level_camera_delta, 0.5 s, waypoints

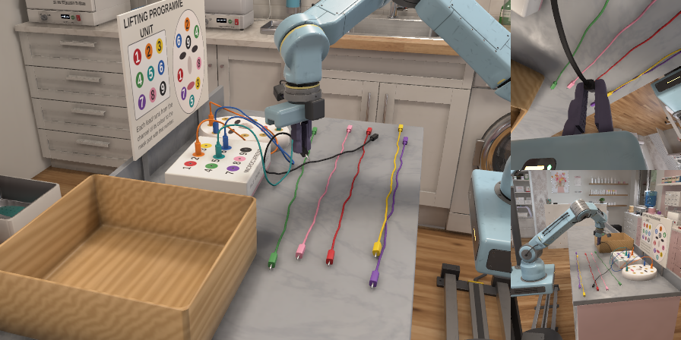R 92 408 944, 5 100 -7, 79 0 61, 11. Base. Camera 554, 0 44 90, 100 0 0

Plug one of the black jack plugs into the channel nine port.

R442443574551516533489
